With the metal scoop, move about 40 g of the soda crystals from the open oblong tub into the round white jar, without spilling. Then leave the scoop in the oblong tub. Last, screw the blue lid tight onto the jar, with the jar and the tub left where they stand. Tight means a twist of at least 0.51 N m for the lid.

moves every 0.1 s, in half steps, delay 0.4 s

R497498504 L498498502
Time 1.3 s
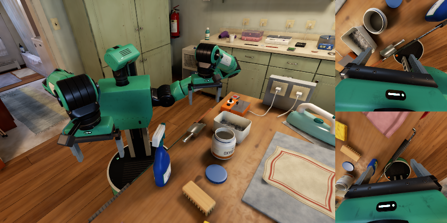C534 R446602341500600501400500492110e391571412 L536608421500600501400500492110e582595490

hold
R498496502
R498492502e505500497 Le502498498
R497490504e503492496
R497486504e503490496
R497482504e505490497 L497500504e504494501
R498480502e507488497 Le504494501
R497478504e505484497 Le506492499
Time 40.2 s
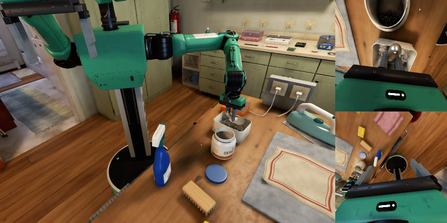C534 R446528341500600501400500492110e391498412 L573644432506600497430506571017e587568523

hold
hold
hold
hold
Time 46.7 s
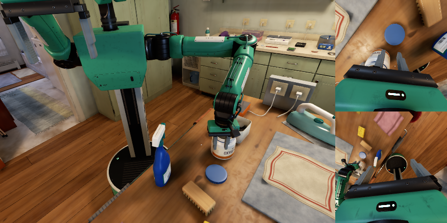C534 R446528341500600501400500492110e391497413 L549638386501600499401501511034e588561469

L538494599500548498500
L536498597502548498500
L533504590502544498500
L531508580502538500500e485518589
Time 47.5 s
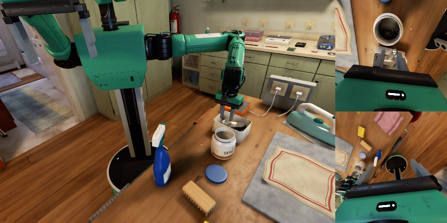C534 R446528341500600501400500492110e392497412 L565633424500600500428501570034e589566514

hold
hold
hold
hold
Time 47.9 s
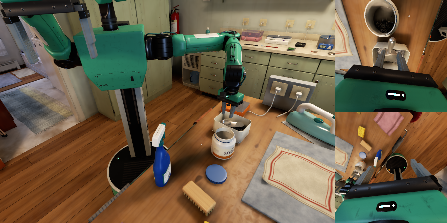C534 R446528341500600501400500492110e392497412 L567634429500600499435500576034e588567520

hold
L498498502
L498500502
L498514502
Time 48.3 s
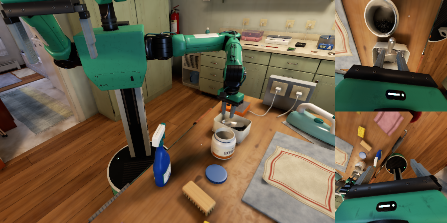C534 R447528341500600501400500492110e392497412 L567634429500600500435500576034e588567520

L498532500
L498546498
L498552498
L498544500
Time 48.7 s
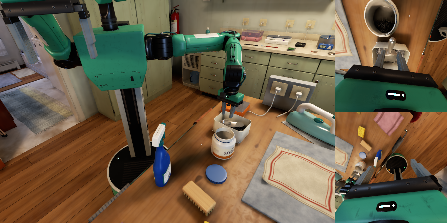C534 R446528341500600501400500492110e392497412 L567635429500600500434500576034e588567520

L498530502
L498512502
hold
L498498502
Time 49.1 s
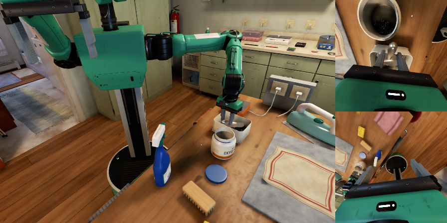C534 R446528341500600501400500492110e392497412 L567646429500600500435500576034e589566516

hold
hold
hold
hold
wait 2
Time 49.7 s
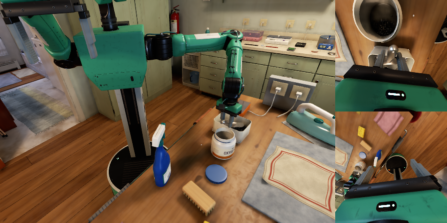C534 R446528341500600501400500492110e392497412 L567648429500600500434500576034e589566516

hold
L498498502500500498466
hold
L498498502500500500500
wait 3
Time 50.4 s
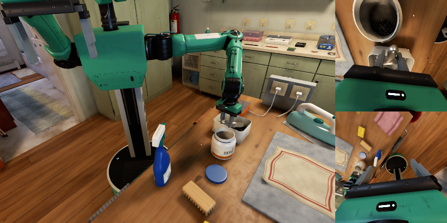C534 R446528341500600501400500492110e392497412 L567648429501600500434501576023e589566515

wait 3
L495490503
L492484509
L480482520
L470486531e493508523
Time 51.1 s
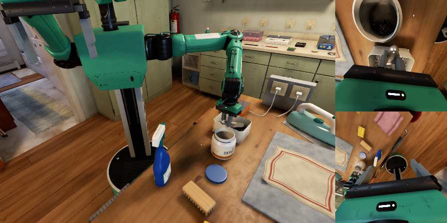C534 R446528341500600501400500492110e392497412 L567648429500600500434500575021e589566515

L465494534
L468502530
L477510522
L490512510
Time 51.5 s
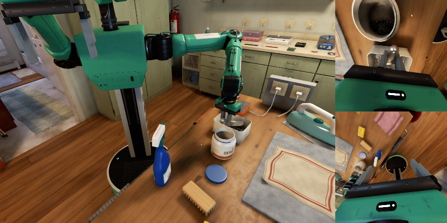C534 R447528341499600501400500492110e392497412 L564646431500600500434501576021e588566519

L495506503
hold
L497498504
hold
